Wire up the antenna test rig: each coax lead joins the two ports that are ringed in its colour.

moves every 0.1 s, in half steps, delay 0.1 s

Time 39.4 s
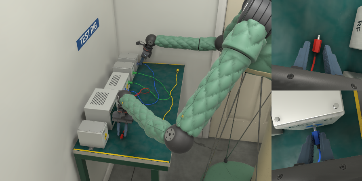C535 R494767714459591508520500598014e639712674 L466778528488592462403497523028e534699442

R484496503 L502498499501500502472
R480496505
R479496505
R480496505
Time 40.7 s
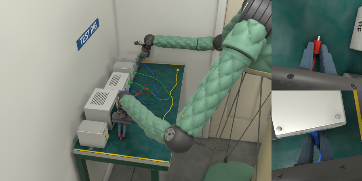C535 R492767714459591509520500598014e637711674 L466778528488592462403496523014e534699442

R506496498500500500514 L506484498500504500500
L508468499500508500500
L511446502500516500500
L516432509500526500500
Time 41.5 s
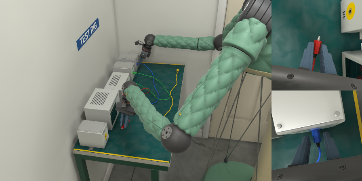C535 R493766714459591509521500598028e638711674 L470762535477591467415497553014e530692437

R540454493500516500500 L512488549500538500500
R558444491500524500500 L515492550500536500500
R566454488500532500500 L513494550500536500500e478498529
R563478487500536500500 L512496549500536500500
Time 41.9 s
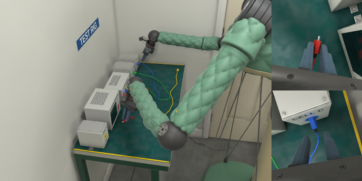C535 R504756712461591515537500593028e648714673 L472761546468591474433498574014e527691440

R559494486500538500500 L509496550499536498500
R557500487500540500500 L512498553499538498500
R555502487499538498500 L511496551500536500500
R557502487499538498500 L511494549500536500500
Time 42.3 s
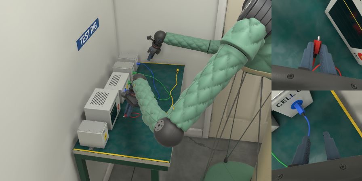C535 R516756709468591525562500578028e657720665 L474761557463591484456499590014e524691444

R557502487500538500500 L512494549500536500500e480494528
R559502486502538499500 L514496552500536500500e478492529
R559500486502538499500 L512496553500538500500
R558500484500538500500 L509498550500536500500
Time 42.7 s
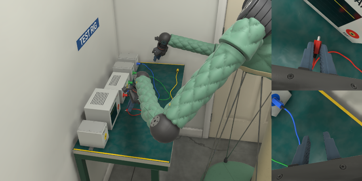C535 R528756707476591534582500558028e663725656 L477760568460591494483499598014e520689448

R560502484500540500500 L504502549499536498500
R557502487500540500500 L497506546499536498500
R558504484499538498500 L483514542500536500500
R561504486499538498500 L472522535500532500500
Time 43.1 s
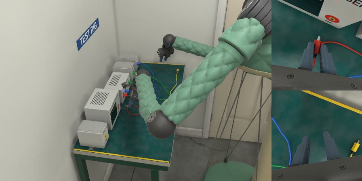C535 R541757703487591539595500531028e668729645 L475762578460592504510500600014e517688453

R556506485502538499500e507512459 L472522524500522500500e483494525
R560514484502540499500e507512458 L477516512500512500500e486494520
R558518484500538500500 L488508502
R558522484500538500500
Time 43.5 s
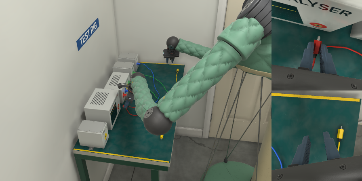C535 R553760700498591541600500503028e672732635 L470767581461592508521500598014e514687456

R558530484499538498500
R552536484499532498500
R538528489500524500500
R525518492500516500500
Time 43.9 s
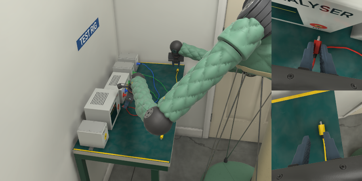C535 R564767697509591540598500479028e674734624 L470767581461592508520500598014e514687456

R512508498
hold
hold
hold
R503504503 L497496497500502500500
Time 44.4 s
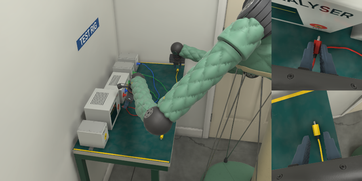C535 R565769696510591540597500476028e674734623 L470767581461592508520500598014e514687456

R504516507 L490498495501504502500
R505528513500502500500e494498513 L484498497
R504538518 L484498501
R503532516 L486496503
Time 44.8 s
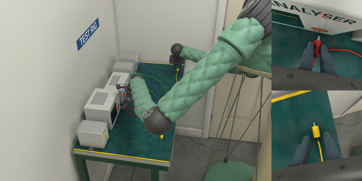C535 R565773698511591540597500475028e674734624 L467767581461591509522500598014e514686456

R504522511 L489496504
L486496503
R504500501501500502472 L484496503
L479496505
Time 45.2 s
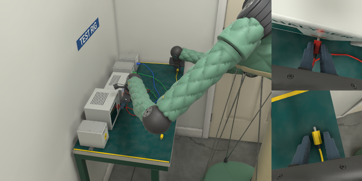C535 R566777700510591540597500475028e675734624 L464767581461592509522500598014e513686457

L477496506
hold
hold
L492496503
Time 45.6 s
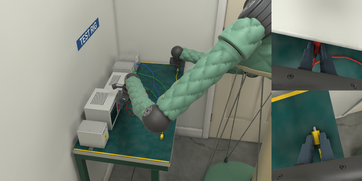C535 R566777700510591540597500475014e674734624 L463767581462592508522500598014e513686458

L501496502
L504496501
L506496500
hold
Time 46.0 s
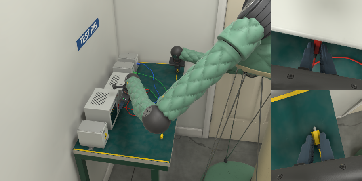C535 R566777700510591540597500475014e674734624 L463767581461592509522500598014e513686457

hold
R503486501500496500500 L506496500500500500514
R500468500500490500500
R494442496500480500500
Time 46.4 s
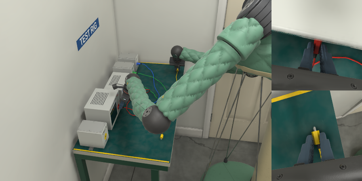C535 R565774700509591540598500478014e676734625 L463767581461592509522500598015e513686457

R485428486500472500500
R467436471500466500500e497494535
R451460456500464500500e488494532 L503494501
R436478442500462500500e476496523 L508486499500498500500
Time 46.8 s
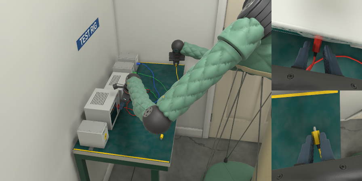C535 R559762694499591541600500502014e677733631 L464767581461592509522500598028e513686457

R429490435500462500500 L518472496500494500500
R429496434498462501500 L535456486500486500500e499494490
R428496432498462501500 L549444477500478500500
R429494434500462500500 L555454468500470500500
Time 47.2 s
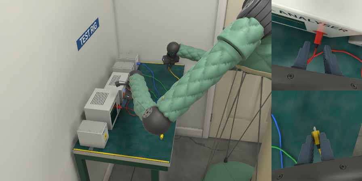C535 R543761680488591539595499530014e672732633 L470759579460592505512500599028e514685453

R428496432498462501500 L557472462500466500500
R429496434498462501500e453496516 L550490455500464500500
R429496434498462501500e451494519 L546498455500462500500
R429496434498462501500e448494516 L546502457498462501500
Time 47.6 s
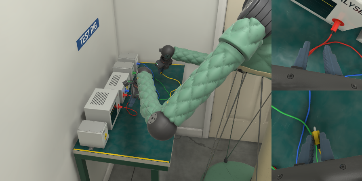C535 R526761665478591534583499556014e663732636 L481755569460592495485499599028e520689448

R430496433500462500500e446494510 L545502457498464501500
R428496432501462502500e444494509 L546502457500464500500
R428496432499462503500e439492508 L548502454500462500500
R429494429498462501500e437490509 L550500455500462500500
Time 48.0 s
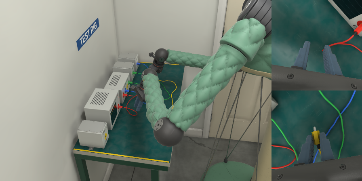C535 R510760650469591526563499578014e652730638 L490756559463592484458499591028e526693444

R432494432498464501500 L546500457500464500500
R427498434498462501500 L548500456500462500500e527516486
R427506442498462501500 L548502456497462499500e525514487
R427516460500464500500 L546502457498464501500
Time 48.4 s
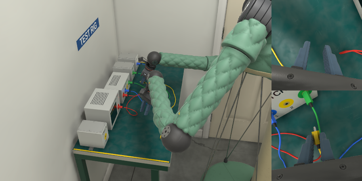C535 R494761636463591516539499592014e639728639 L500757549470592474434500575028e533696439

R433526477500470500500 L549504458500464500500
R449524492498478501500 L549506458500464500500
R468518500498488501500 L548510456498464501500
R487508505499494503500 L550516455498462501500e538516481
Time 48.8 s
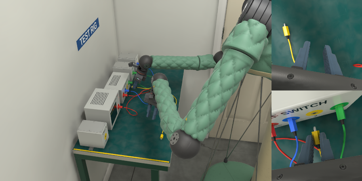C535 R482767633461592509523500597014e629725641 L510759540478592467416500555028e542700434

R499500503 L549522458500462500500e538514481
R503498503500500500500 L548530460500464500500e540516482
L543534464500470500500
L531530473500478500500
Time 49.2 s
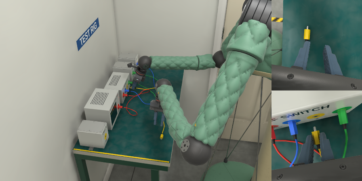C535 R481767633460591509522500598014e629725641 L520766531487592463405500531028e551703429

L518518485500486500500
R503498501 L513510494
L504500499498498501500
hold
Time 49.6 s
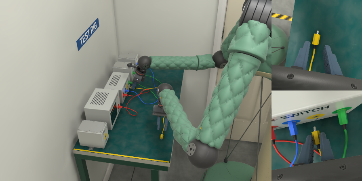C535 R481767633461591509522500598014e629725641 L522769529490592461403500525028e554704428

L503496501500500500500
R503496501 L503498501
R498494507 L501506497
R494494513 L500514494
R487494513 L501528489
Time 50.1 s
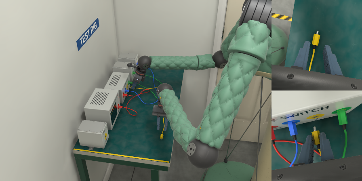C535 R481767634461591509522500598014e628724642 L522770528490592461403500525028e555704427

R484496510 L500536487500498500500
R485496505 L500532487
R489496504 L501522491
R487496505 Le492496503
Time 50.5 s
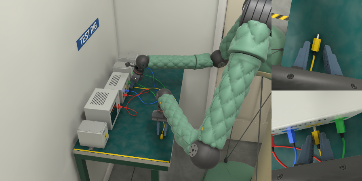C535 R477767636461592509522500598014e625723642 L522777526491592461403500524028e557705427

R485496505 L502498499500500500472
R481496507501500502500
R479496507
R485496505
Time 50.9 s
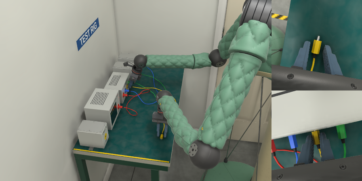C535 R475767636462592509521500598014e622722642 L522778525491592461403500524017e556704426

hold
R493496504
R501496502
R503496501
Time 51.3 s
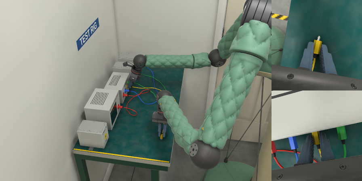C535 R475767636462592509522500598014e622722642 L522778525491592461403500524014e556704427

R504496501
hold
hold
hold
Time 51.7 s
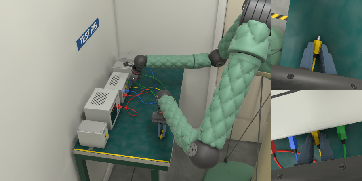C535 R475767636461591509522500598014e623722642 L522778525491592461403500524014e556704426

R504496501501500502514 L503486501500504500500
L502468499500510500500
L496446499500518500500
L489432498500526500500
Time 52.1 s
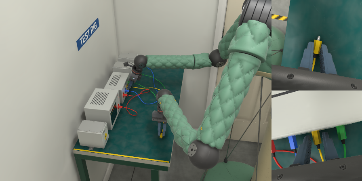C535 R475766636460591509522500598028e624722642 L521773525489592462404500529014e554701424

L475438496500532500500
R502496499 L462454494500534500500e454458482
R508488497 L453472493500536500500
R518476496 L448484490500538500500
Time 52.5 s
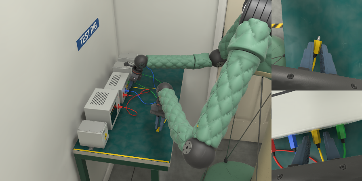C535 R475766636460591509522499598028e624723642 L515762524480592466414500551014e546693420

R534456495 L448490490500536500500
R551438493500500500540 L448492490501536502500
R567434492500500500540 L448494490501536502500
R579440490500500500536 L446494491501536502500e470460485
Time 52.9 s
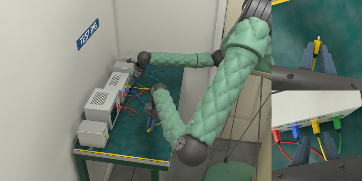C535 R483756635460591509522499598045e632724644 L503761522471592473431500573014e540684415

R582448491 L446494491500538500500
R574458494e544504517 L444494492500536500500
R556470496 L446496491500536500500
R533482497 L447496493500536500500
